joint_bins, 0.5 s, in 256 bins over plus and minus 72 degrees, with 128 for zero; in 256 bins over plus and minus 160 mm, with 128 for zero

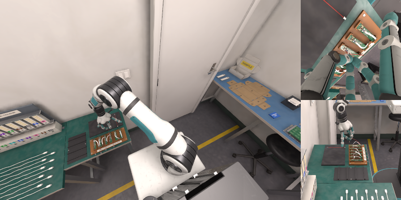R joints -33 53 86 9 56 -139, 495 317 914, -28 -3 -96, -93 25 26, 0, tips 0 -6 143, 96 -31 143, 6 5 144, -6 5 144, -96 -32 142. Torso joints 790. Base. Camera 13 158 1731, 58 -26 -77, -40 -92 0

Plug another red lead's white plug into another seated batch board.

126 138 121 124 130 115 0 128 128 128 128 128 128 128 128 128 128 128 128 128 128 128 128 128 128 128
